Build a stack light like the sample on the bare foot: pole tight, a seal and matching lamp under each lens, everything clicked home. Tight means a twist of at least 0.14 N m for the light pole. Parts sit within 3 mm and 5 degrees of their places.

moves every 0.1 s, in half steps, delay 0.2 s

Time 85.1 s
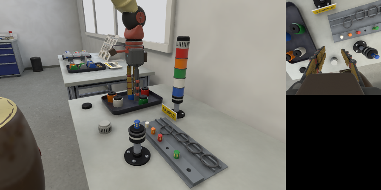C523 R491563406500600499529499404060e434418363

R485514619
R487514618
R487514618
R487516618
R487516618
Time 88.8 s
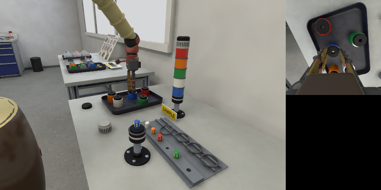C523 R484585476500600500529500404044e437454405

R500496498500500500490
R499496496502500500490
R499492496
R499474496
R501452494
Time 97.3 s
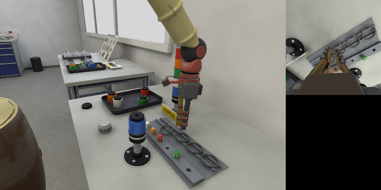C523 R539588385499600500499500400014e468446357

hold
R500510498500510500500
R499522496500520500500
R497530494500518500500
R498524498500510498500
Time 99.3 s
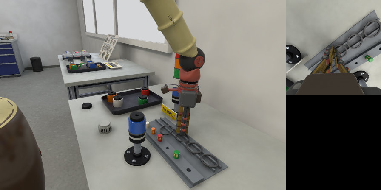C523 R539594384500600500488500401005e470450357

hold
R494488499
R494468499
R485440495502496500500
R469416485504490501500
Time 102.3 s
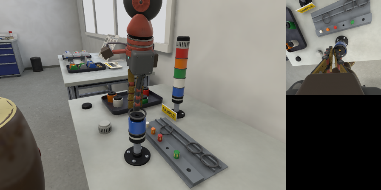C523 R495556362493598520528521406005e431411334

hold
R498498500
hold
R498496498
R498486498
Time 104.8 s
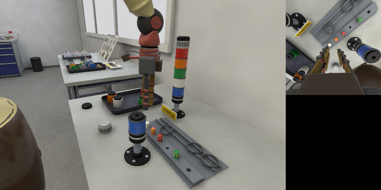C523 R504570391499600500480500402030e445424358

R499554504
R498530500
hold
hold
R498496498500500500500
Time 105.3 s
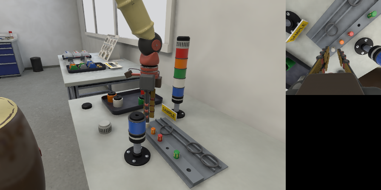C523 R505584394500600500479500402030e450431362

R498498498
hold
hold
R496512501
R496526501
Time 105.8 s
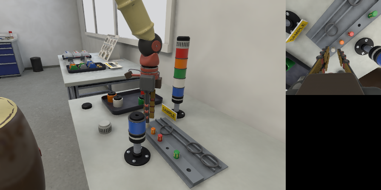C523 R505584394500600500479500402030e450431362

R496536501
R498530500
R498518500
hold
hold
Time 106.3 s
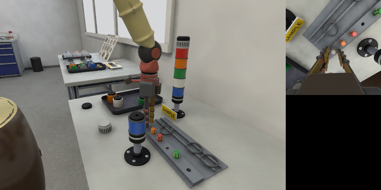C523 R505590394499600500479500402030e453436364

R498496498500500500470
R498496498
hold
hold
hold
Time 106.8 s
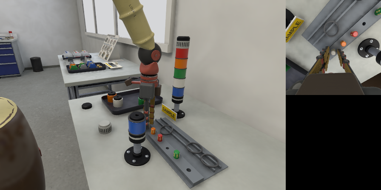C523 R505591394499600500479500402030e453436364

hold
hold
hold
R498492500
R498474498
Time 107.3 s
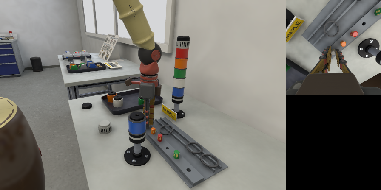C523 R505591394499600500479500402016e453436364

R497450496
R495422485500494500500
R490408469500488500500
R487404450500480500500
R480408436500476500500
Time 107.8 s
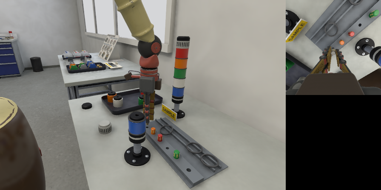C523 R505580392500600500482500402016e447427359

R481410428498472500500
R481412428498472502500
R481412428498470502500
R481412428498470502500
R481416428498470500500
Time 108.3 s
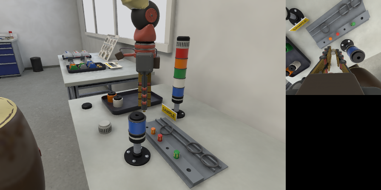C523 R501558376500600501503501400016e433412345

R481428430498472500500
R483464440498476500500
R485502452498482502500
R491532471498490502500
R496542487
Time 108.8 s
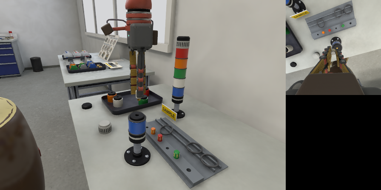C523 R497543360501600501526501404016e422405336

R497530496
hold
hold
hold
hold
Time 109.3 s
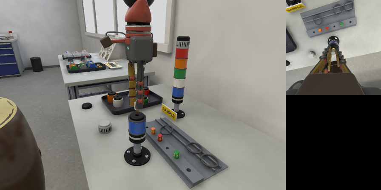C523 R497550357499600500529500404016e426407336

R498510498
R498522498e524506508
R498528498
R498524500
R496526499
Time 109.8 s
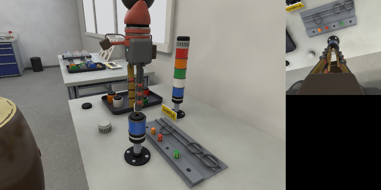C523 R496553357499600500529500404016e429408337

R496522499
R496524501
hold
R498522498
hold
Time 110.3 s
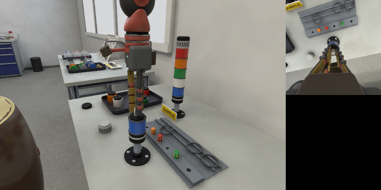C523 R496556357500600500529500404016e430409338

hold
R498506498
R498494498
R498492498
hold
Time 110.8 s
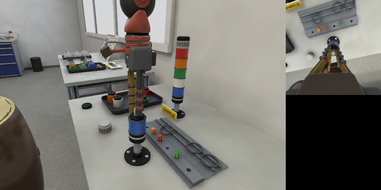C523 R496556357500600500529500404016e431409338

hold
R498492498500498500510
R498492500500498500509
hold
hold
hold
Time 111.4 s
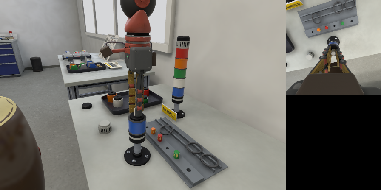C523 R496556357499600500529500404016e430409337

hold
hold
hold
R496484499
R496460499
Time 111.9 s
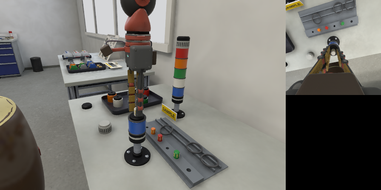C523 R496555357500600500530500405025e430408337

R491446518500506498535
R481448550500514500500
R470470583498522500500
R467494601498526500500
R463518610500526500500
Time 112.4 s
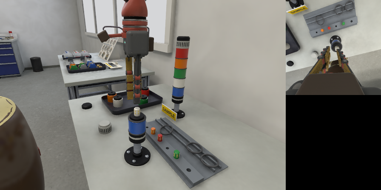C523 R494546363500600500524500403025e424405337

R461526609502524502500
R460528607502522502500
R462530606502520500500
R463534608502518500500
R462536606502516500500
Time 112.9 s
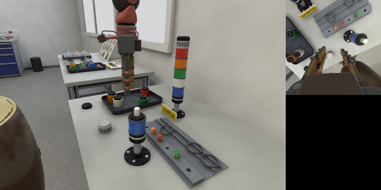C523 R485551390500600499503499400060e424407349

R464536606502518502500
R464536606504520499500
R464536606504522499500
R462538604502522500500
R464538604502522502500
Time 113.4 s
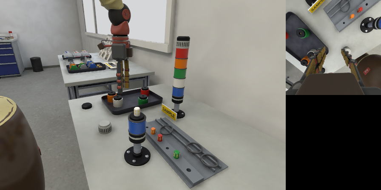C523 R476561420500600499485499401060e426416368

R464538604502522502500
R467538601504522499500
R470542593504522499500
R476548571504516499500
R487552541
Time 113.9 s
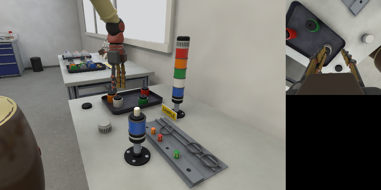C523 R468570444500600499468499405060e426425383

R496542513502502500500
R500520500
hold
hold
hold
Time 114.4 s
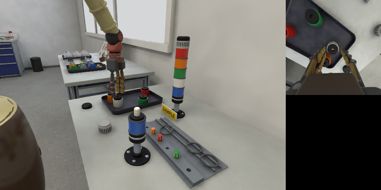C523 R465580452500600499463499407060e427433392

R502498498
hold
R503498495
R503498495
R503496495
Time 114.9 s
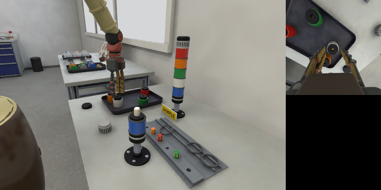C523 R465580452500600500463500407060e427433392

hold
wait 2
R500508500
R500518500
R500524500
R502520498
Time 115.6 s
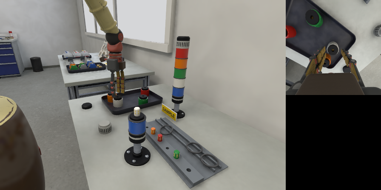C523 R466580452500600500463500407060e427434392

R499512496
R499502496
hold
R500496498500500500460
R502496498500500500460
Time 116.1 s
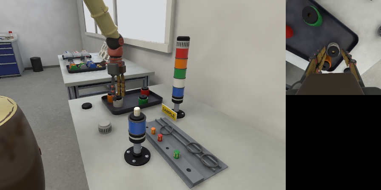C523 R466585452500600500463500407060e429437394

R502496498500500500460
hold
R500496498502500502460
R500498498502500500460
R499498496500502500460
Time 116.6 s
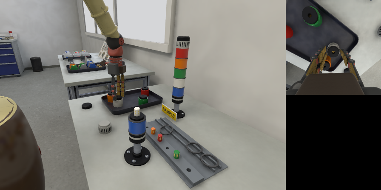C523 R466585452500600499463500407050e429437394

R499498496500500500490
R500498498500500500490
R500498498500500500490
R502494498
R501472496
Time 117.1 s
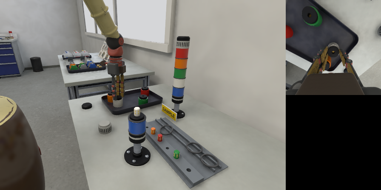C523 R466585452500600500463500407043e429437394

R503446491
R509422470502494500500
R518416442500488500500
R527424414500482502500
R533440399498480502500
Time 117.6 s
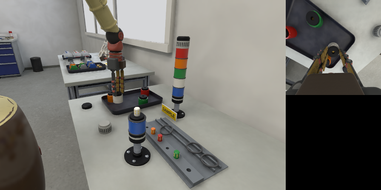C523 R466577450500600500464500407043e427431389

R535452392498478500500
R535452392498478500500
R533450392498478500500
R533450390498478500500
R533452390498478500500
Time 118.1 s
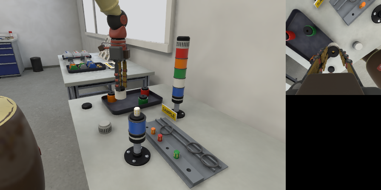C523 R475561424500600501482501402043e425415367

R535452390498478500500
R535452392498478498500
R535450392498478498500
R533450392498478500500
R533450392498478500500
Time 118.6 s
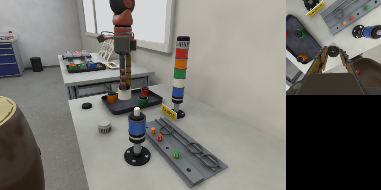C523 R484549397500600501501501400043e422407350

R535452392498478500500
R535452392498478498500
R534452394498478498500
R531458401496480499500
R523486427496484501500
